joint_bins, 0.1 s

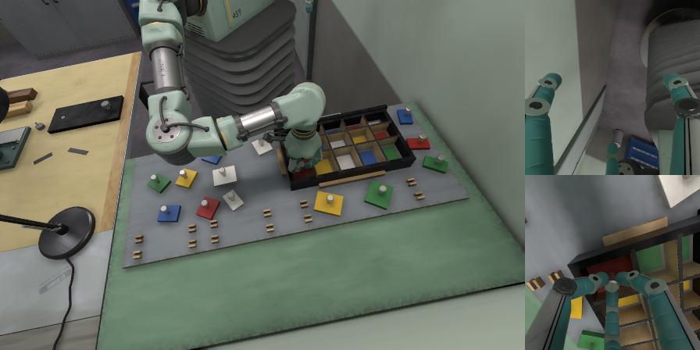R joints 68 44 -77 107 -141 112 112, 466 -215 70, -2 2 -100, -4 100 2, 14, tips 0 -15 146, 12 7 146, -14 8 146. L joints 158 12 -131 131 -60 85 -40, 264 158 353, -12 39 -91, 4 -92 -39, 142, tips 0 82 147, 71 -41 147, -71 -41 147. Torso joints 384. Base. Camera 690 -552 679, -41 33 -85, 75 65 -11

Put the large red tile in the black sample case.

127 128 128 128 128 127 128 1 128 128 128 128 128 128 128 128 128 128 128 128 128 128 128 128 255 128 128 128 128 128 128 128 128 128 128 128 128 128
